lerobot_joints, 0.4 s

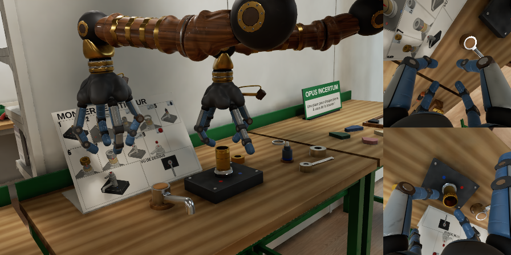R joints 31 16 -81 86 16 -87 -20, 495 44 139, 2 2 -100, 34 94 3, 58, tips 0 -38 170, 141 0 162, 0 39 170, -138 0 164. L joints 9 9 3 89 0 -98 63, 601 353 197, 0 0 -100, -25 -97 0, 70, tips 0 45 179, 44 0 179, 0 -44 179, -44 0 179. Torso joints 721. Base. Camera -145 758 427, 72 -66 -24, -69 -72 -7
{"right_j1.pos": 30.7, "right_j2.pos": 16.1, "right_j3.pos": -81.4, "right_j4.pos": 86.5, "right_j5.pos": 15.9, "right_j6.pos": -87.3, "right_j7.pos": -19.9, "right_grip.pos": 29, "right_thumb_x.pos": 0.0, "right_thumb_y.pos": -38.5, "right_thumb_z.pos": 169.9, "right_index_x.pos": 141.1, "right_index_y.pos": -0.1, "right_index_z.pos": 162.0, "right_middle_x.pos": 0.3, "right_middle_y.pos": 38.6, "right_middle_z.pos": 169.7, "right_ring_x.pos": -138.2, "right_ring_y.pos": -0.1, "right_ring_z.pos": 164.4, "left_j1.pos": 9.4, "left_j2.pos": 9.4, "left_j3.pos": 3.2, "left_j4.pos": 88.8, "left_j5.pos": -0.4, "left_j6.pos": -98.0, "left_j7.pos": 63.1, "left_grip.pos": 36, "left_thumb_x.pos": 0.0, "left_thumb_y.pos": 45.0, "left_thumb_z.pos": 178.9, "left_index_x.pos": 44.5, "left_index_y.pos": 0.0, "left_index_z.pos": 178.6, "left_middle_x.pos": 0.0, "left_middle_y.pos": -44.5, "left_middle_z.pos": 178.6, "left_ring_x.pos": -44.5, "left_ring_y.pos": 0.0, "left_ring_z.pos": 178.6, "t1.pos": 721.2, "forward.pos": 0.0, "left.pos": 0.0, "turn_left.pos": 0.0}

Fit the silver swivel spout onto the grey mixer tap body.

{"right_j1.pos": 45.3, "right_j2.pos": 2.1, "right_j3.pos": -72.8, "right_j4.pos": 96.6, "right_j5.pos": 2.6, "right_j6.pos": -96.4, "right_j7.pos": -42.2, "right_grip.pos": 30, "right_thumb_x.pos": 0.0, "right_thumb_y.pos": -38.9, "right_thumb_z.pos": 169.4, "right_index_x.pos": 146.6, "right_index_y.pos": -0.1, "right_index_z.pos": 157.5, "right_middle_x.pos": 0.2, "right_middle_y.pos": 38.6, "right_middle_z.pos": 170.1, "right_ring_x.pos": -144.6, "right_ring_y.pos": -0.1, "right_ring_z.pos": 159.2, "left_j1.pos": 6.8, "left_j2.pos": 4.3, "left_j3.pos": -1.5, "left_j4.pos": 88.1, "left_j5.pos": 0.2, "left_j6.pos": -92.3, "left_j7.pos": 42.7, "left_grip.pos": 36, "left_thumb_x.pos": 0.0, "left_thumb_y.pos": 45.0, "left_thumb_z.pos": 179.6, "left_index_x.pos": 45.1, "left_index_y.pos": 0.0, "left_index_z.pos": 179.3, "left_middle_x.pos": 0.0, "left_middle_y.pos": -45.1, "left_middle_z.pos": 179.3, "left_ring_x.pos": -45.1, "left_ring_y.pos": 0.0, "left_ring_z.pos": 179.3, "t1.pos": 720.3, "forward.pos": 0.0, "left.pos": 0.0, "turn_left.pos": 0.0}
